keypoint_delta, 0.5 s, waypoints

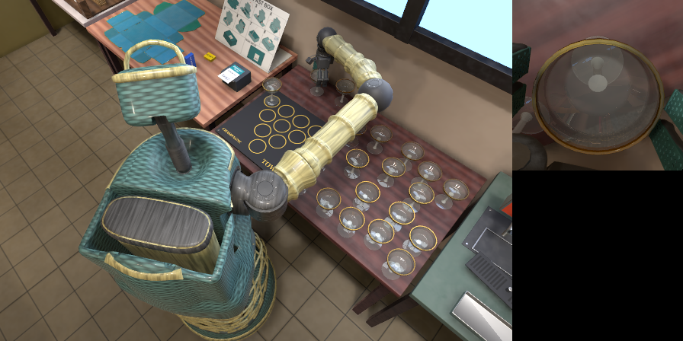R 278 1182 1276, -1 100 0, -4 0 100, 112. Base. Camera 1279, -3 85 53, 100 3 0

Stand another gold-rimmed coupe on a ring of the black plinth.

R500500501499499529502500468 B500500500
